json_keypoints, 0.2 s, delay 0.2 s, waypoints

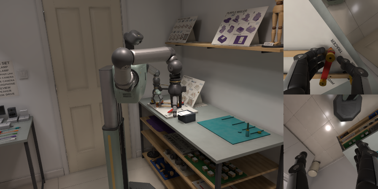R 379 -346 374, 0 -1 -100, 0 100 -1, 126, tips 0 -75 145, 23 74 147, 0 74 147, -23 74 147. L 121 707 73, 0 0 -100, -98 19 0, 32, tips 0 26 145, 23 -24 147, 0 -24 147, -23 -24 147. Base. Camera 457 -1538 800, -21 94 -27, 98 20 -5
{"right": {"points": [378.9, -345.5, 494.1, 378.9, -419.3, 374.6, 378.8, -273.3, 373.7], "thumb": [0.0, -75.3, 145.1], "index": [23.0, 73.6, 146.7], "middle": [0.0, 73.6, 146.7], "ring": [-23.0, 73.6, 146.7]}, "left": {"points": [120.7, 706.9, 193.1, 95.0, 711.5, 73.1, 146.3, 701.8, 73.1], "thumb": [0.0, 25.7, 144.9], "index": [23.0, -23.7, 146.5], "middle": [0.0, -24.2, 146.9], "ring": [-23.0, -24.0, 146.6]}, "base": [0.0, 0.0, 0.000]}

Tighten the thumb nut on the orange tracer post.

{"right": {"points": [379.1, -346.3, 493.9, 378.9, -419.3, 373.9, 379.0, -273.2, 374.0]}, "left": {"points": [121.0, 707.0, 194.2, 96.1, 699.1, 74.2, 145.9, 714.5, 74.2], "thumb": [0.0, 25.8, 144.8], "index": [23.0, -23.8, 146.5], "middle": [0.0, -23.7, 146.9], "ring": [-23.0, -24.2, 146.6]}, "base": [0.2, -0.1, 0.000]}
